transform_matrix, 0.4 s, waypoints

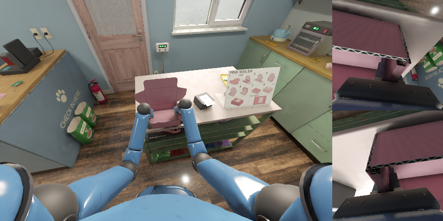R 643 -95 886, 42 7 -91, -18 98 -1, 13. L 601 141 884, 41 8 -91, -17 98 1, 13. Base. Head 0 50. Camera 106 0 1558, 64 0 -76, 0 -100 0
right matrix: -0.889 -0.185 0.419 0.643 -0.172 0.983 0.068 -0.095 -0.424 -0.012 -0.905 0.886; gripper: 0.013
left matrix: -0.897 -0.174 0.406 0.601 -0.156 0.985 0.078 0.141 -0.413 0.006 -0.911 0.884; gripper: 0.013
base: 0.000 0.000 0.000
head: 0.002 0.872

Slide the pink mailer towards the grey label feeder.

right matrix: -0.888 -0.213 0.407 0.702 -0.194 0.977 0.088 -0.133 -0.416 -0.001 -0.909 0.884; gripper: 0.006
left matrix: -0.893 -0.186 0.411 0.659 -0.167 0.983 0.082 0.099 -0.419 0.005 -0.908 0.884; gripper: 0.009
head: 0.003 0.872
